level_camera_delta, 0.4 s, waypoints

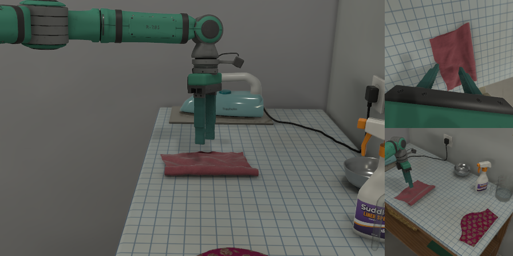R 37 404 1086, 0 98 -18, -37 -17 -91, 64. Camera 466, 0 33 94, 100 -1 0

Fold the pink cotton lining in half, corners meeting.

R507498429510566491524
